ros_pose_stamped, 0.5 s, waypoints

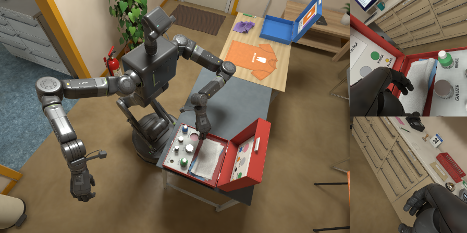R 273 -655 1062, 1 1 -100, 74 -67 0, 24, tips 15 27 124, 21 67 125, 4 66 125, -12 67 122, -28 69 109. L 430 -62 922, 2 -1 -100, -86 51 -3, 40, tips 15 -19 125, 24 -74 126, 7 -74 126, -10 -40 66, -21 -39 60. Base. Camera 632 -566 1949, -32 41 -85, 76 65 3
right_pose: {position: {x: 0.2735, y: -0.6551, z: 1.0617}, orientation: {x: -0.914, y: -0.405, z: -0.004, w: 0.001}}
right_gripper: {position: 0.0241}
right_thumb: {thumb_x: 0.0154, thumb_y: 0.0273, thumb_z: 0.1238}
right_index: {index_x: 0.0209, index_y: 0.0665, index_z: 0.1252}
right_middle: {middle_x: 0.0037, middle_y: 0.0663, middle_z: 0.1250}
right_ring: {ring_x: -0.0122, ring_y: 0.0672, ring_z: 0.1218}
right_little: {little_x: -0.0281, little_y: 0.0693, little_z: 0.1094}
left_pose: {position: {x: 0.4299, y: -0.0622, z: 0.9215}, orientation: {x: -0.493, y: 0.870, z: -0.010, w: 0.008}}
left_gripper: {position: 0.0402}
left_thumb: {thumb_x: 0.0147, thumb_y: -0.0191, thumb_z: 0.1249}
left_index: {index_x: 0.0237, index_y: -0.0745, index_z: 0.1257}
left_middle: {middle_x: 0.0067, middle_y: -0.0740, middle_z: 0.1256}
left_ring: {ring_x: -0.0098, ring_y: -0.0403, ring_z: 0.0659}
left_little: {little_x: -0.0212, little_y: -0.0391, little_z: 0.0595}
base: {forward: 0.0000, left: 0.0000, turn_left: 0.000}

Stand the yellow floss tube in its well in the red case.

right_pose: {position: {x: 0.2734, y: -0.6550, z: 1.0618}, orientation: {x: -0.915, y: -0.405, z: -0.004, w: 0.001}}
right_gripper: {position: 0.0248}
right_thumb: {thumb_x: 0.0155, thumb_y: 0.0272, thumb_z: 0.1239}
right_index: {index_x: 0.0209, index_y: 0.0668, index_z: 0.1253}
right_middle: {middle_x: 0.0037, middle_y: 0.0666, middle_z: 0.1251}
right_ring: {ring_x: -0.0129, ring_y: 0.0667, ring_z: 0.1218}
right_little: {little_x: -0.0271, little_y: 0.0694, little_z: 0.1098}
left_pose: {position: {x: 0.5295, y: 0.1109, z: 0.9180}, orientation: {x: -0.593, y: 0.805, z: -0.004, w: 0.001}}
left_gripper: {position: 0.0403}
left_thumb: {thumb_x: 0.0149, thumb_y: -0.0191, thumb_z: 0.1249}
left_index: {index_x: 0.0236, index_y: -0.0747, index_z: 0.1257}
left_middle: {middle_x: 0.0066, middle_y: -0.0741, middle_z: 0.1256}
left_ring: {ring_x: -0.0099, ring_y: -0.0408, ring_z: 0.0652}
left_little: {little_x: -0.0209, little_y: -0.0392, little_z: 0.0596}
